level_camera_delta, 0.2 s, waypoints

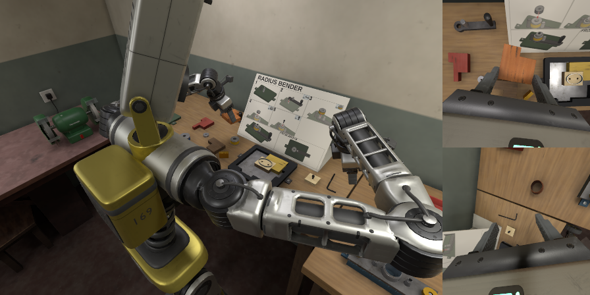R 353 518 528, 35 91 21, -20 29 -94, 78. L -5 544 913, 30 91 28, 55 7 -83, 70. Base. Camera 702, -4 62 78, 100 6 0

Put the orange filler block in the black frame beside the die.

R500500500500500500500 L510495486503519506487 B500500500
